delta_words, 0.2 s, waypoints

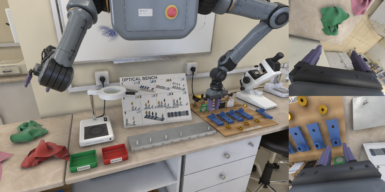R 406 477 936, 0 100 0, -95 0 -31, 38. L -583 305 883, -56 82 -8, -65 -50 -58, 94. Base. Camera 562, -1 39 92, 100 2 0

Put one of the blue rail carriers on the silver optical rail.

R right 5 down 25 near 3 cw 1 L right 0 B500500500
